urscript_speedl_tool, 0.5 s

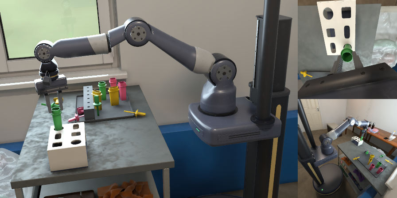R -379 504 1231, 2 100 0, -90 2 -44, 32. Base. Camera 683, -2 36 93, 100 4 0

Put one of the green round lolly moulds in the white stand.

speedl(in_tool([-0.001, 0.001, 0.120, 0.00, 0.00, 0.00]), a=5)
rq_move(201)
set_base([0.000, 0.000, 0.000])
